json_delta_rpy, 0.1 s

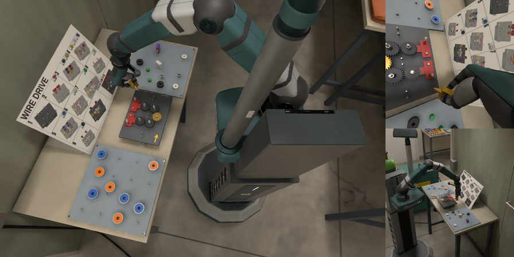R 244 531 976, 29 -41 -87, -29 83 -49, 3, tips 15 34 124, 16 59 126, 6 44 68. Base. Camera -324 330 1827, 39 -5 -92, -2 -100 5

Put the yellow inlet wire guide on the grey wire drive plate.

{"arm": {"position": {"x": -6.9, "y": -1.2, "z": 2.0}, "rotation": {"roll": -1.4, "pitch": -0.1, "yaw": 3.8}, "grip": 0.00}}
